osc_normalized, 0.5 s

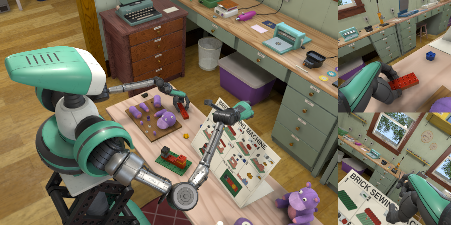R 622 -242 294, 39 17 -90, 91 9 41, 28, tips 16 17 107, 16 77 108, 6 44 74, -10 40 66, -21 39 59. L 622 172 20, -5 -38 -92, -97 25 -5, 25, tips 15 -26 124, 24 -66 125, 5 -66 125, -10 -40 59, -21 -40 53. Base. Camera -188 -869 1254, 41 60 -69, 82 -57 -1

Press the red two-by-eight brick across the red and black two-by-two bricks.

[0.000, 0.000, 0.000, 0.000, 0.000, 0.000, 0.41, 0.000, 0.000, 0.000, 0.000, 0.000, 0.000, 0.000, 0.000, 0.000, 0.000, 0.000, 0.000, 0.000, 0.000, 0.000, -0.043, -0.048, 0.428, -0.007, 0.005, 0.054, 0.78, 0.000, 0.000, 0.000, 0.000, 0.000, 0.000, 0.000, 0.000, 0.000, -0.003, -0.005, -0.006, -0.002, -0.005, -0.006, 0.000, 0.000, 0.000]
